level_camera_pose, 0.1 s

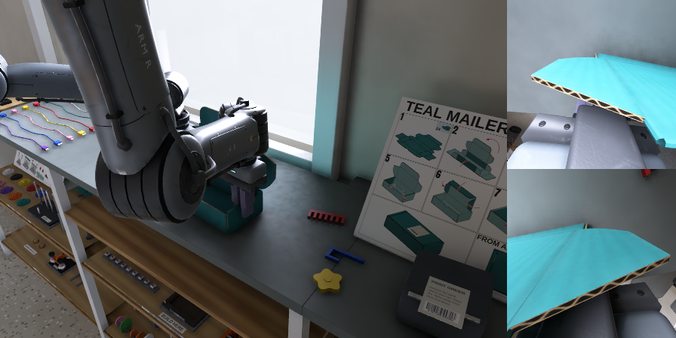R -31 524 700, 1 100 0, 74 -1 -67, 12. L -187 513 842, 0 100 0, 74 0 -67, 8. Base. Camera 565, -1 52 86, 100 2 0
R492631425501600500574499433012 L453628461500600500574500433008 B500500500

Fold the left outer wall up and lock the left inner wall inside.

R492633424501600500574499433005 L452631460500600500574500433000
